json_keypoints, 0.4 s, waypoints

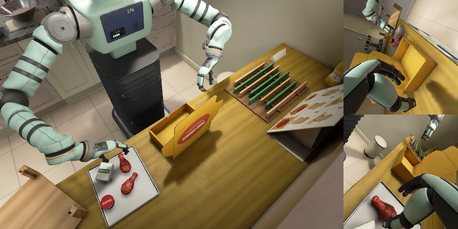R 511 -309 821, 11 6 -99, 12 99 7, 58, tips 13 4 104, 18 74 105, 3 75 105. L 505 141 891, 34 3 -94, -16 99 -2, 40, tips 13 -13 104, 18 -65 105, 4 -65 106. Base. Camera 852 -283 1445, -47 32 -82, 60 80 -3
{"right": {"points": [497.9, -316.3, 939.7, 506.6, -347.5, 817.8, 516.0, -270.6, 823.5], "thumb": [12.8, 4.2, 104.1], "index": [17.7, 74.2, 105.0], "middle": [3.0, 74.8, 105.1]}, "left": {"points": [464.6, 137.2, 1004.5, 500.0, 170.5, 890.8, 509.7, 111.7, 892.2], "thumb": [12.6, -13.3, 104.4], "index": [18.0, -65.5, 105.2], "middle": [3.8, -65.4, 105.5]}, "base": [0.0, 0.0, 0.000]}

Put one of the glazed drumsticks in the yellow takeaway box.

{"right": {"points": [492.0, -315.7, 943.5, 501.5, -347.1, 821.7, 510.8, -270.1, 827.4], "thumb": [12.8, 4.6, 104.2], "index": [17.7, 74.1, 104.9], "middle": [3.1, 74.3, 105.1]}, "left": {"points": [458.1, 138.0, 1007.7, 494.3, 171.1, 894.3, 504.0, 112.6, 895.8], "thumb": [11.9, -13.6, 104.4], "index": [17.9, -65.8, 105.3], "middle": [3.8, -65.5, 105.5]}, "base": [30.6, -6.4, 0.001]}
